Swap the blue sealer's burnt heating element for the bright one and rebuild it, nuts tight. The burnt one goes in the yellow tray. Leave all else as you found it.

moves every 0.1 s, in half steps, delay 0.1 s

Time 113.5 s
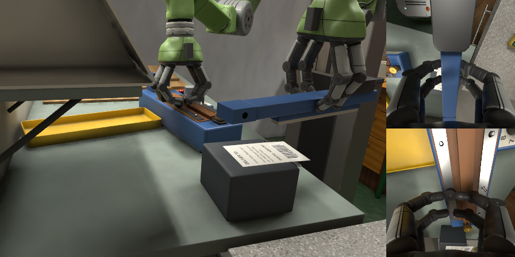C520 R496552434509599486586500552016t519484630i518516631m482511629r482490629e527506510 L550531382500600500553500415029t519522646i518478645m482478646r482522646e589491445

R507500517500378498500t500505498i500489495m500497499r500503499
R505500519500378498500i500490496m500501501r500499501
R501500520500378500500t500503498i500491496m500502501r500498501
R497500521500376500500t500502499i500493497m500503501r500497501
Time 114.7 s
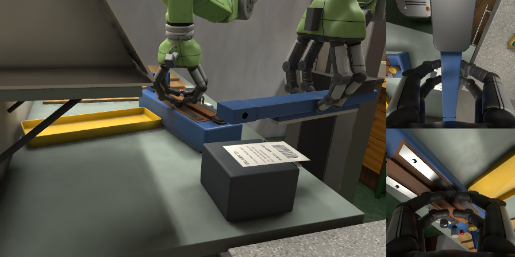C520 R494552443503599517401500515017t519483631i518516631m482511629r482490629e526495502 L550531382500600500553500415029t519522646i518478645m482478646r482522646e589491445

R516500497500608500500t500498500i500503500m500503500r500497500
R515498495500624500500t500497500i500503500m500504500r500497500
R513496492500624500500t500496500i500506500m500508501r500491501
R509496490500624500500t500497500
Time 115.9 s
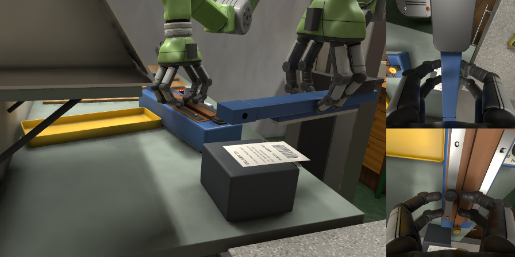C520 R495553434509599486584500554028t519478630i518522631m482521630r482479630e527506509 L550531382500600500553500415029t519522646i518478645m482478646r482522646e589491445

R486500502500624500500 Li501546472m501546472r501454473
R485498505500624500500
R485496508500624500500
R488498512498624500500
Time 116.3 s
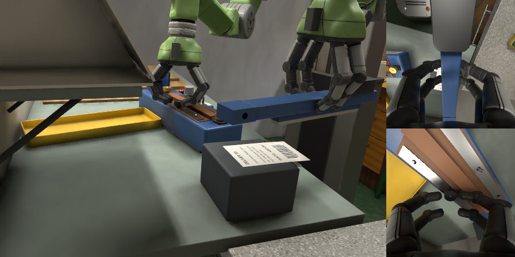C520 R492553434495599484595500470028t519478630i518522631m482521630r482479630e530509511 L550531382500600500553500415029t519522646i518478646m482477646r482522646e589491445

R490498516500624500500
R491498518500624500500
R495498519500624500500
R499498520500624500500
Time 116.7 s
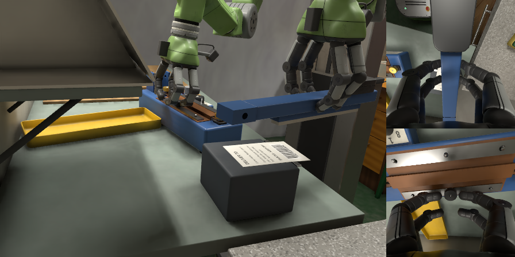C520 R489553437485599494536500407028t519478630i518522631m482521630r482479630e531508509 L550531382500600500553500415029t519522646i518478646m482477646r482522646e589491445

R503498520500624502500 Lt499467483i501546471m501546471r501454472
R507498519500624502500 Li501546471m501546471r501454472
R511498518500624500500t500505500i500495500m500495500r500505500 Li501546472m501546472r501454473
R513496516500624500500 Lt500467483i501546472m501546472r501455473
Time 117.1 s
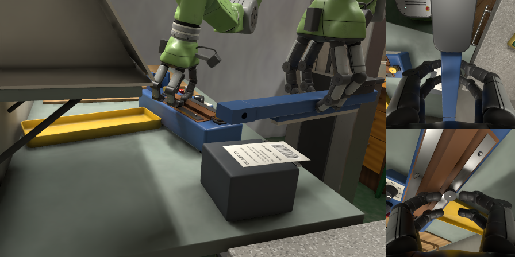C520 R489553440485598509450500413028t519478630i518522631m482521630r482479630e530504505 L550531382500600500553500415029t518522646i518478645m482477646r482522646e589491445

R510496513500596500500t500505500i500495500m500495500
R505498507500548500500t500503500i500495500m500496500r500505500
R503498506500514500500t500499499i500498499m500498499r500501499
Rt500502498i500495497m500495497r500505497
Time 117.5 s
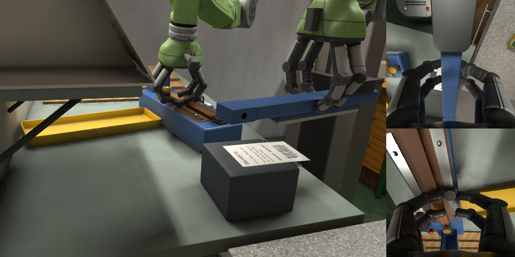C520 R491553442493598516408500462019t519482631i518517631m482516630r482484630e528501502 L550531382500600500553500415029t518522646i518478646m482477646r482522646e589491445

Rt500505497i500491495m500492496r500507496
R498498500498474500500t500502499i500496498m500498499r500502499
R493498497498426500500t500503500i500495499m500499501r500501501
R491498495500392500500m500500501r500500501
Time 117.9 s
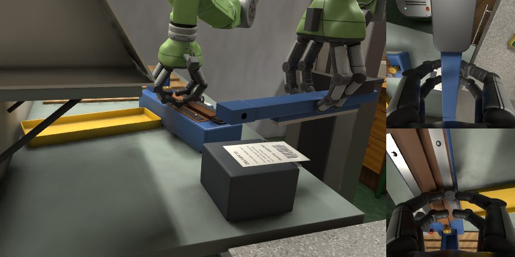C520 R491553442492598516410500457017t519482630i518515630m482510627r482489627e528501502 L550531382500600500553500415029t518522646i518478646m482477646r482522646e589491445

R491498493500380500500t500505499i500495498m500498500r500502500
R492500491500378500500t500505498i500493497m500497499r500503499
R496500488500378500500t500505497i500492496m500497498r500503498
R500500488500376500500t500505497i500491496m500497498r500503498
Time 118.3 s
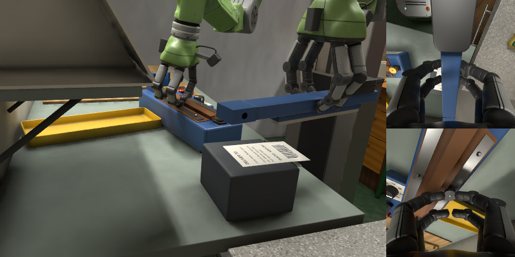C520 R489552439484599505470500405016t519483630i518515630m482509628r482490628e531505506 L550531382500600500553500415029t518522646i518478646m482477646r482522646e589491445

R502500489500376500500t500508497i500489495m500495498r500505498
R506500489500378500500t500507498i500489496m500497500r500504500
R509500490500378502500i500490496r500502500
R511500494498378500500t500505498i500491497m500500501r500500501
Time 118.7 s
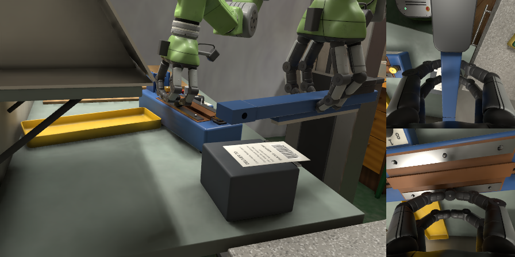C520 R490552435487599490563500423016t519484630i518515631m482506627r482493627e531508510 L550531382500600500553500415029t518522646i518478646m482477646r482522646e589491445

R513502496500378500500t500504498i500493497m500502501r500498501
R516502499500376500500t500503499i500494498m500503501r500497502
R516502501500376500500t500502499i500495498m500503501r500497501
R515502506500378500500m500503501r500497501
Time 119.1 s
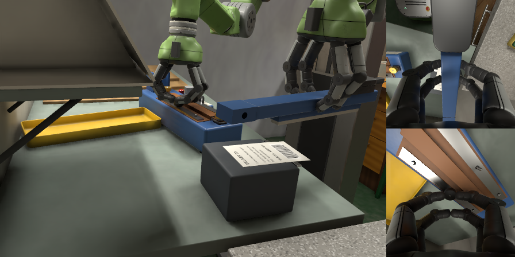C520 R493552434498599483599500489016t519484631i518516631m482508628r482492628e529508511 L550531382500600500553500415029t518522646i518478646m482477646r482522646e589491445

R516502510500378500500i500496499
R514502514500378498500t500501500m500502501r500498501
R513500516500376498500
R509500517500376498500i500495498m500500501r500500501
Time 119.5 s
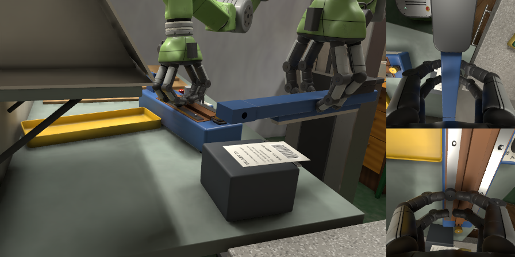C520 R496552435511599488573500569016t519484630i518516631m482511629r482489629e527504509 L550531382500600500553500415029t518522646i518478646m482477646r482522646e589491445

R505502519500378500500t500503499i500493498m500498499r500502499
R501500520500378500500
R499500520502376500500
R495502519502376500500
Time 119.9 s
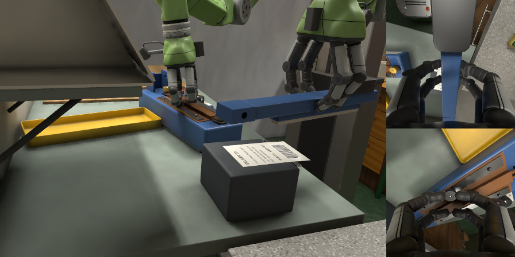C520 R497552438517599501493500600016t519484631i518516631m482510629r482490629e525498505 L550531382500600500553500415029t518522646i518478646m482477646r482522646e589491445

R493502517502378500500
R490500516500378500500i500494498
R488500514500378500500
R489502510502400500500t500501499i500497499
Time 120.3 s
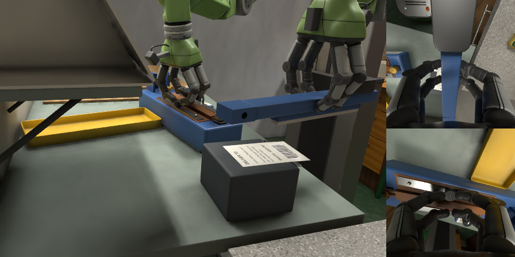C520 R496552442509599513419500558016t519484631i518516631m482509629r482490629e525492502 L550531382500600500553500415029t518522646i518478646m482477646r482522646e589491445

R493502507502440500500t500500499i500500501
R501502504502502500500t500499500i500501500m500501500r500499500
R511502502502566500500t500498500i500502500m500502500r500498500
R514500500500608500500t500498500i500502499m500503500r500497500
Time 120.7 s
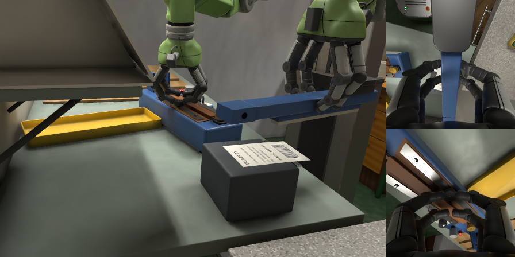C520 R494552442503599516402500519018t519483630i518517631m482509629r482490629e526491502 L550531382500600500553500415029t518522646i518478646m482477646r482522646e589491445

R513498496500622500500t500497500i500503500m500504500r500496500
R513496492500622500500t500495500i500506500m500509501r500491501
R511496490500622500500t500497500i500505500m500509501r500491501
R506498489500622500500t500499500i500502499m500507501r500493501
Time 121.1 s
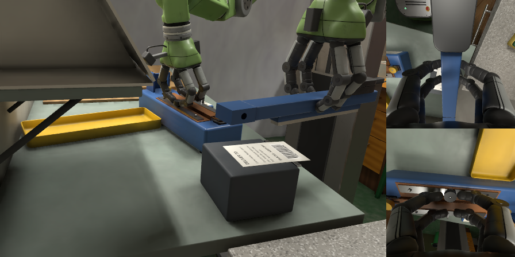C520 R497553440515599508455500589027t519478630i518521631m482516629r482484629e525496504 L550531382500600500553500415029t518522646i518478646m482477646r482522646e589491445

R502498488500622500500m500504501
R500498488498622500500i500499500
R496500488498624500500
R492500491500624500500
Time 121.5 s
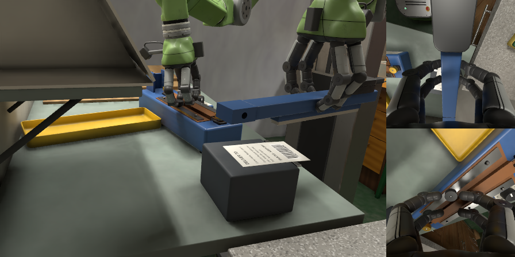C520 R497553436515599493540500592028t519478630i518522630m482521630r482479630e526502508 L550531382500600500553500415029t518522646i518478646m482477646r482522646e589491445

R489498492500622500500
R487498496498622500500
R486496498498622500500
R486500502500622500500
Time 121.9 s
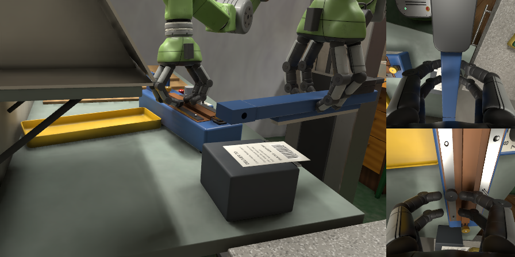C520 R494552434506599484593500538028t519478630i518522631m482521630r482479630e528506510 L550531382500600500553500415029t518522646i518478646m482477646r482522646e589491445

R485498505500622500500
R485498508500622500500
R487498510500622500500
R490498514498622500500t500505500i500495500m500495500r500504501
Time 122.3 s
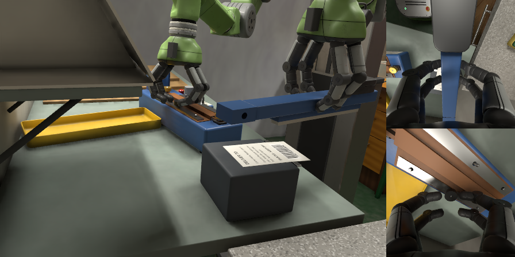C520 R491553434492599485588500453028t519478630i518522631m482521630r482479630e530508511 L550531382500600500553500415029t518522646i518478646m482477646r482522646e589491445

R491498518498622500500
R494498515500596500500t500505500i500495500m500495500r500505500
R499498508500550500500t500503500i500495500m500495500r500505500
Rt500499500i500497499m500498500r500502499
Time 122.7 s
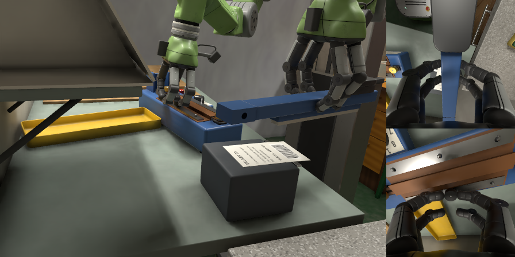C520 R489553437484599495527500404020t519482631i518518631m482517630r482482631e531507509 L550531382500600500553500415029t518522646i518478646m482477646r482522646e589491445

Rt500502497i500494496m500495497r500505497
R501498504t500505496i500491494m500493495r500508495
R502498502500474500500i500490495m500493496
R505498495500428500500t500507497i500489495m500493497r500507497
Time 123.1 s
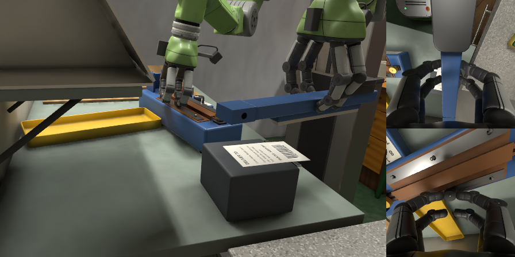C520 R489553437484599496521500402018t519482630i518516630m482512628r482488628e531507508 L550531382500600500553500415029t518522646i518478646m482477646r482522646e589491445

R507496493500392500500t500507498i500489496r500504499
R511496492500380500500t500508498m500497500r500503500
R513498494500378500500
R516500497500378500500
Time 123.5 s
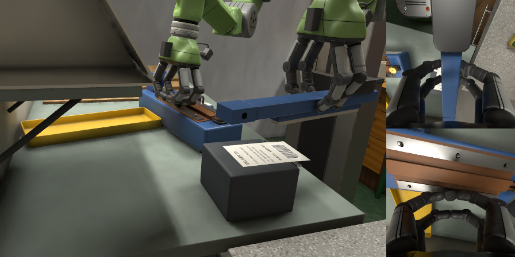C520 R490552435489599487576500435017t519483630i518516631m482507626r482493626e531508510 L550531382500600500553500415029t518522646i518478646m482477646r482522646e589491445

R516500499498378500500t500505497i500490495m500500501r500500501
R517500503498378500500t500503498i500492496m500502501r500498501
R515500508500378500500i500494497m500503501r500496501
R514500510500378500500t499502499i500495498m500504501r500496501
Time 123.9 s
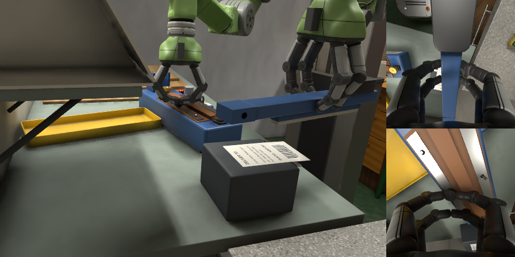C520 R494552434503599483599500516017t519483630i518516631m482507628r482493628e529507511 L550531382500600500553500415029t518522646i518478646m482477646r482522646e589491445

R512498514500378500500i500496498m500504501
R511498516500378500500t500503499i500494498m500501501r500499501
R509498517500378500500t500505498i500491496m500497499r500503499
R507498519500378500500t500507497i500489495m500494497r500506497
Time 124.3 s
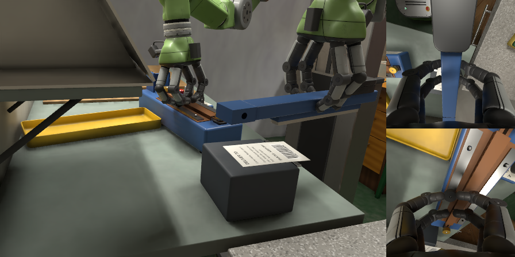C520 R497553436515599494541499591018t518483630i518517631m482511629r482489629e525500507 L550531382500600500553500415029t518522646i518478646m482477646r482522646e589491445

R505498517500400500500t500503499i500494498m500498499r500502499
R502498512500440498500t500499500i500501500m500503501r500498501
R503500508500476498500t500499500m500505502r500495502
R503502506498490500500t500498500i500502500m500505501r500495501
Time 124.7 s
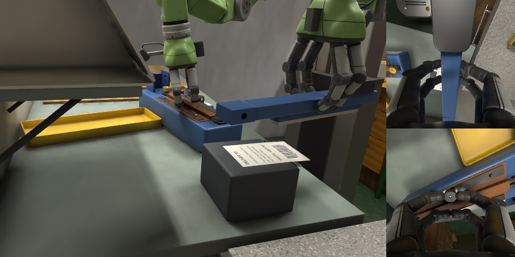C520 R497553439517599503485499599018t518483630i518517631m482508628r482492627e525496505 L550531382500600500553500415029t518522646i518478646m482477646r482522646e589491445

R505504505t500504499i500496498m500499501r500500501
R503502506500496500500t500507498i500491496m500494499r500506499
R503498504500496500500t500508497i500489495m500491497r500509497
R501498504t500505499i500493498m500496499r500504499
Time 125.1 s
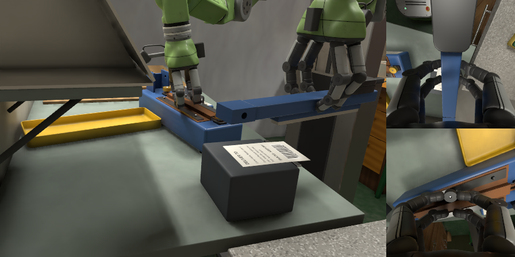C520 R498553439517599504480500598018t518483630i518517630m482510629r482490629e525496505 L550531382500600500553500415029t518522646i518478646m482477646r482522646e589491445

Rt500504499i500494498m500500501r500500501
Rm500501501r500499501
hold
Rm500500499
R501498506500494500500
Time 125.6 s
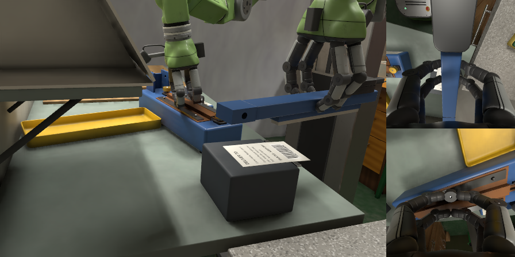C520 R498553439517599504479500598017t518484631i518517631m482508629r482492629e525496505 L550531382500600500553500415029t518522646i518478646m482477646r482522646e589491445

R500498510500462500500
R496498515500426500500
R494498515500408500500t500504498m500499500
R492498515500408500500t500505497i500492497m500498499r500502499
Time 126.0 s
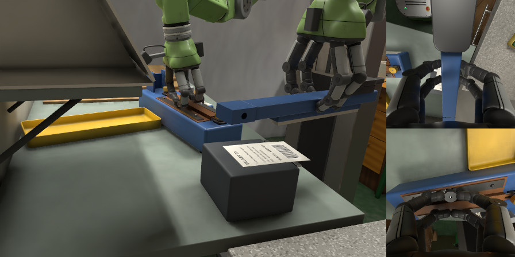C520 R497553440515599508454500589017t518484631i518517631m482508628r482492629e525494504 L550531382500600500553500415029t518522646i518478646m482477646r482522646e589491445

R496496513500436500500i500491496m500497499r500503498
R497492509500466500500t500506496i500490495m500496498r500504497
R499480506t500507496i500490495m500496498r500504497
R501468504t500506497i500491496m500497499r500503499
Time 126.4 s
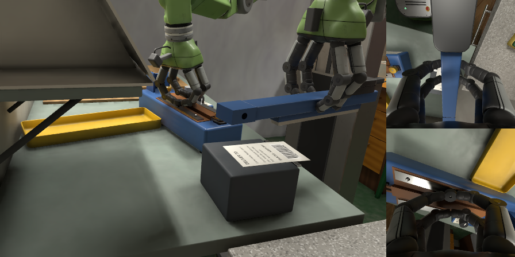C520 R496553442510599514419500558017t518484630i518517631m482506628r482493628e526491502 L550531382500600500553500415029t518522646i518478646m482477646r482522646e589491445

R501464504t500504498i500494497m500501500r500500501 Lt501467483i499545472m499546471r499454472
R501470504i500494498m500501501r500499501
R503482504
R503492504i500494498
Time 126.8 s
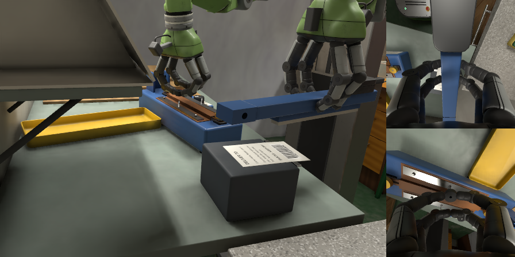C520 R496546442510599514418500558017t518484630i518517631m482507628r482493629e526488502 L550531382500600500553500415029t519522646i518477645m482477646r482522646e589491445

Ri500494497
hold
hold
R491488522500516500500
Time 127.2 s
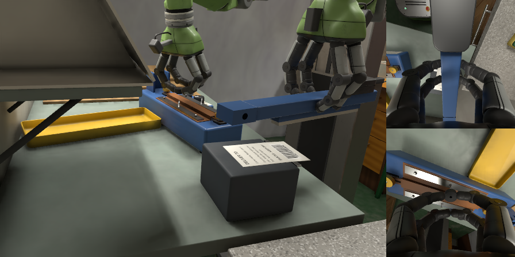C520 R496546442510599514418500558017t518484630i518517631m482507629r482492629e526488502 L550531382500600500553500415029t519522646i518477645m482477646r482522646e589491445

R480480542500534500500
R468470566500558500500i500493497m500499499r500501499
R459464586500576500500i500492497m500498499r500502499
R450464601500590500500t500505498i500491496m500497498r500503498
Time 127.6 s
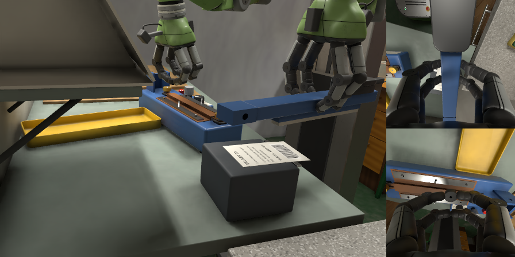C520 R490541453514599509445500584017t518484630i518517631m482507628r482493629e524491512 L550531382500600500553500415029t519522646i518477645m482477646r482522646e589491445

R445474610502600500500t500506497i500490495m500497498r500504498
R441486613502604498500t500507497i500489495m500496498
R442494615502606498500t500507496i500488494m500495497r500505497
R442498615502608498500
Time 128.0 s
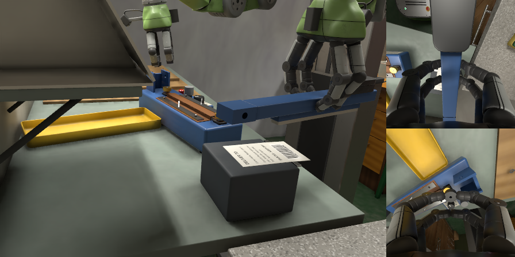C520 R480537473517599498505501600016t518484630i518517631m482506628r482494628e522495525 L550531382500600500553500415029t519522646i518477645m482477646r482522646e589491445

R444502615502606500500i500489495m500496498
R447512608502600500500t500506497i500490495m500497498r500504498
R453526599502590500500
R462556579502572500500r500503498
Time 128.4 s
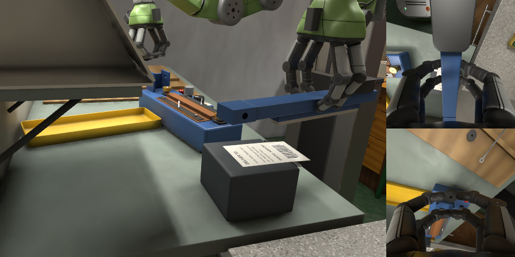C520 R468538494512598487571501571016t518484630i518517631m482506628r482494628e523502539 L550531382500600500553500415029t519522646i518477645m482477646r482522646e589491445

R471582559502554500500
R480594542502540500500
R485588533500530500500
R492574524500520502500
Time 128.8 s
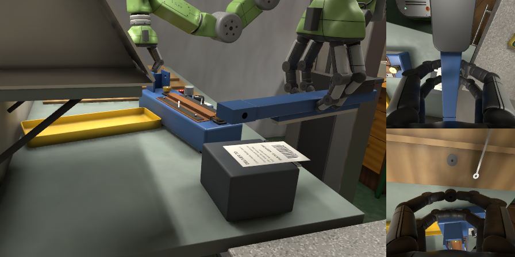C520 R462555506508599485592499540016t518484630i518517631m482506628r482494628e524516546 L550531382500600500553500415029t519522646i518477645m482477646r482522646e589491445

R496556515500510502500
R501540506500504502500
R503528504t500504498i500493497m500498499r500502499
R502514502t500501499i500497499m500499500r500501500
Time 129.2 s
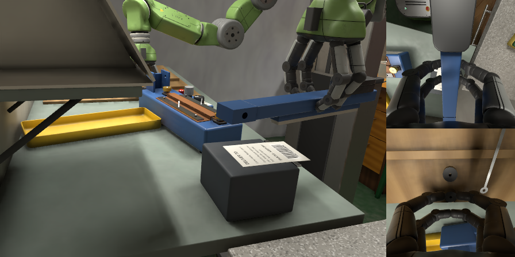C520 R461567508506599484594499533016t518484630i518517631m482506628r482494628e526521548 L550531382500600500553500415029t519522646i518477645m482477646r482522646e589491445

R500504502t500499500i500501500m500501500r500499500
Rt500499500i500501500m500501500r500499500
Rt500498500i500502500m500502500r500498500
Rt500498500i500502500m500503500r500497500
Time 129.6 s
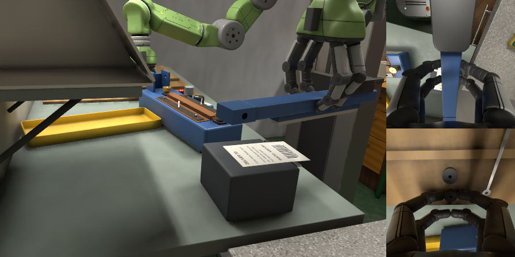C520 R461568508506599484594500533020t518483631i518518631m482507628r482492628e527522548 L550531382500600500553500415029t519522646i518477645m482477646r482522646e589491445

Rt500494500i500505499m500508500r500492500
Ri500506500m500512502r500488502
Rt500497500i500503499m500511502
R500500502i500500499r500493502
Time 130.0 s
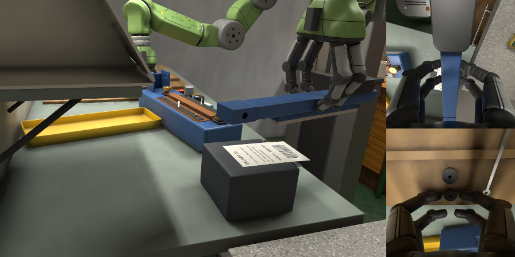C520 R461568508506599484594500533030t518477630i518523631m482516629r482484629e527522548 L550531382500600500553500415029t519522646i518477645m482477646r482522646e589491445

R500502502t500501500i500498500m500504501
hold
Ri500499500r500499500
Rr500499500
R502498502
R502486500t500501500i500499500m500499500r500501500
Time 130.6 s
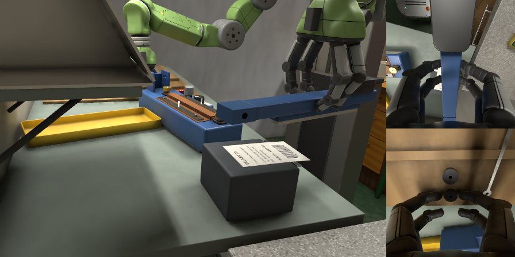C520 R461568508506599484594500533028t518478630i518522631m482521630r482479630e527522548 L550531382500600500553500415029t519522646i518477645m482477646r482522646e589491445

R502464500r500501500
R507436493
R513408482500498500500
R521394468502496500500
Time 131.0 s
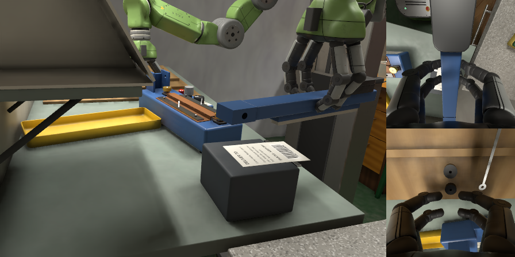C520 R462561507505599484594500533026t518479630i518521631m482521630r482479630e526520548 L550531382500600500553500415029t519522646i518477645m482477646r482522646e589491445

R527390455504496501500
R539410439506494501500
R550442419506492501500
R559472403506490501500
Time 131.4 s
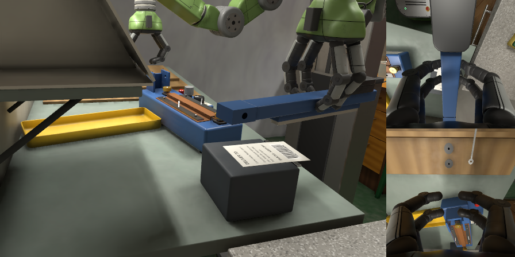C520 R467541498504599487593501536026t518479630i518521631m482521630r482479630e525509543 L550531382500600500553500415029t519522646i518477645m482477646r482522646e589491445

R565490392506490501500
R569496387507488503500
R569500387507488503500
R569508389507488503500
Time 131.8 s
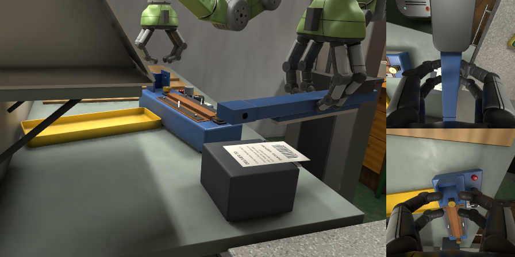C520 R480538476504600493590500543026t518479630i518521631m482521630r482479630e527505531 L550531382500600500553500415029t519522646i518477645m482477646r482522646e589491445

R567522392505490503500
R563532401505490503500
R555534414503492504500
R542530434501494504500
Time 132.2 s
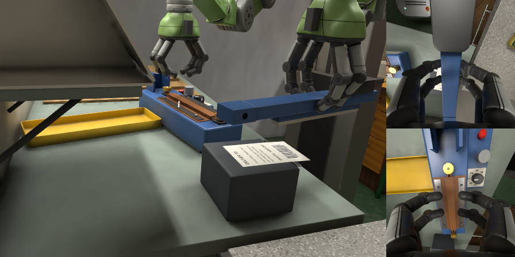C520 R493542453502600499587499550026t518479630i518521631m482521630r482479630e529505516 L550531382500600500553500415029t519522646i518477645m482477646r482522646e589491445

R528520459498496502500
R513510482498498500500
R506504497498498500500
hold
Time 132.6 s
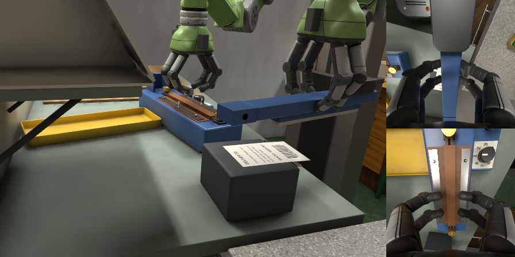C520 R499547442500600501585499553026t518479630i518521631m482521630r482479630e532504509 L550531382500600500553500415029t519522646i518477645m482477646r482522646e589491445

hold
hold
hold
hold
